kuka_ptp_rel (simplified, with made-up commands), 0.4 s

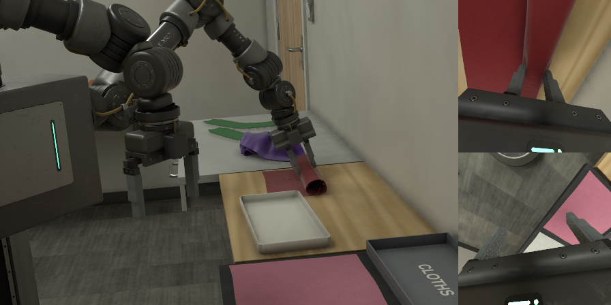R joints 140 -12 -123 93 -42 47 -159, 453 59 202, 0 0 -100, 0 100 0, 110. L joints 5 126 -68 102 -12 11 50, 235 771 45, 23 22 -95, 69 65 31, 34. Torso joints 587. Base. Camera 1196 -618 532, -64 73 -25, 76 65 -7

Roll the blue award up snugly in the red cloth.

R: PTP_REL {A1 0.01, A2 -0.08, A3 -0.06, A4 -0.21, A5 -0.01, A6 0.18, A7 -0.10}
L: PTP_REL {A1 17.82, A2 -4.23, A3 -25.85, A4 11.41, A5 31.79, A6 -31.86, A7 -19.55}
L: GRIP(23.1)
